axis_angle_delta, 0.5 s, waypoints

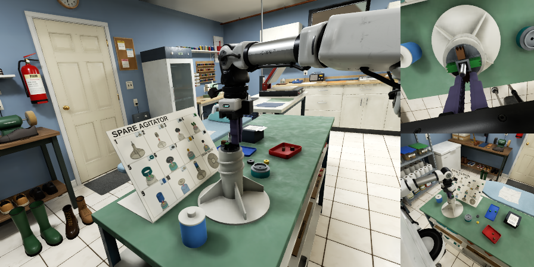R 551 331 213, 0 1 -100, 35 -94 -1, 10. Base. Camera 155 719 403, 80 -53 -29, -57 -81 -9

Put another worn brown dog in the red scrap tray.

position: 0.7 -2.9 6.4; rotation: 0.06 -0.04 1.00 1.7; gripper: 0.7
base: 0.0 0.0 0.0
